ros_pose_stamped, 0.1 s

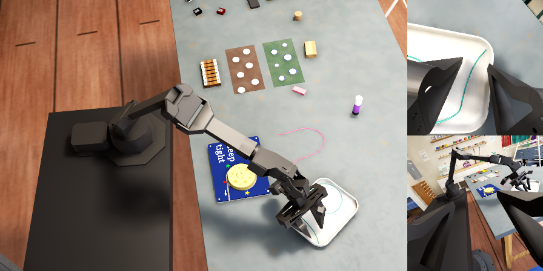R 269 -154 1062, 12 99 -8, 99 -12 -3, 66. L 578 108 864, 32 -42 -85, -80 -60 0, 39. Camera 404 -416 2197, -7 54 -84, 99 -3 -11
right_pose: {position: {x: 0.2693, y: -0.1544, z: 1.0616}, orientation: {x: -0.556, y: -0.480, z: -0.501, w: 0.457}}
right_gripper: {position: 0.0660}
left_pose: {position: {x: 0.5783, y: 0.1083, z: 0.8636}, orientation: {x: 0.861, y: -0.428, z: 0.247, w: 0.124}}
left_gripper: {position: 0.0395}

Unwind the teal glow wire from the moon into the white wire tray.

right_pose: {position: {x: 0.2690, y: -0.1544, z: 1.0614}, orientation: {x: -0.557, y: -0.480, z: -0.501, w: 0.457}}
left_pose: {position: {x: 0.5773, y: 0.1086, z: 0.8665}, orientation: {x: 0.860, y: -0.429, z: 0.248, w: 0.125}}
left_gripper: {position: 0.0420}
